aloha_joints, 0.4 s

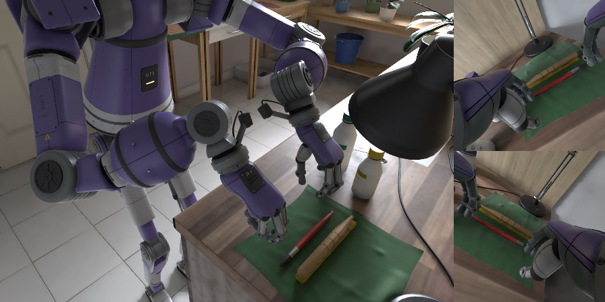R joints 52 25 -39 110 18 -90 47, 515 -91 227, 1 7 -100, 100 -3 1, 30, tips 15 24 125, 23 69 126, 7 70 126, -10 40 66. L joints 79 37 -75 108 34 -76 70, 520 72 225, 0 -7 -100, -100 3 0, 33, tips 15 -23 124, 24 -71 125, 6 -71 125, -10 -40 66. Torso joints 490. Base. Camera 729 -407 675, -56 58 -59, 71 70 0
[1.383, 0.643, -1.311, 1.877, 0.601, -1.321, 1.219, 0.34, 0.015, -0.023, 0.124, 0.024, -0.071, 0.125, 0.006, -0.071, 0.125, -0.010, -0.040, 0.066, 0.904, 0.431, -0.677, 1.925, 0.313, -1.564, 0.812, 0.32, 0.015, 0.024, 0.125, 0.023, 0.069, 0.126, 0.007, 0.070, 0.126, -0.010, 0.040, 0.066, 0.490, 0.000, 0.000, 0.000]

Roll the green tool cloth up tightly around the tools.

[1.316, 0.628, -1.333, 1.821, 0.503, -1.236, 1.237, 0.34, 0.015, -0.023, 0.124, 0.024, -0.071, 0.125, 0.006, -0.071, 0.125, -0.010, -0.041, 0.065, 0.850, 0.431, -0.695, 1.861, 0.265, -1.447, 0.811, 0.35, 0.015, 0.022, 0.125, 0.023, 0.071, 0.126, 0.007, 0.071, 0.125, -0.010, 0.040, 0.065, 0.490, 0.000, 0.000, 0.000]
